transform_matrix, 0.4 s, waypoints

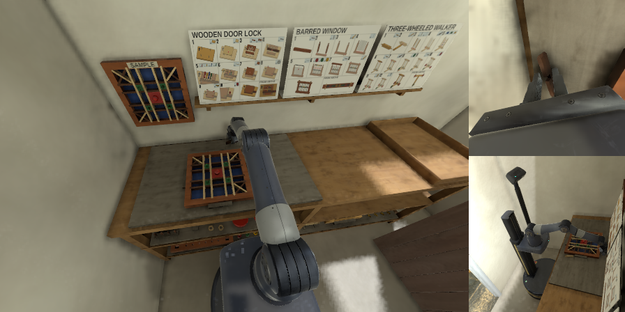R 813 42 41, 39 10 -91, -87 -26 -41, 23. Base. Head -8 48. Camera 21 142 769, 66 -10 -74, -15 -99 0
matrix: 0.281 -0.875 0.395 0.813 -0.960 -0.262 0.102 0.042 0.014 -0.407 -0.913 0.041; gripper: 0.023
base: 0.000 0.000 0.000
head: -0.148 0.836

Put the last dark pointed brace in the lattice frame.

matrix: 0.291 -0.870 0.399 0.813 -0.957 -0.269 0.110 0.043 0.012 -0.413 -0.911 0.042; gripper: 0.000
base: 0.000 -0.001 0.000
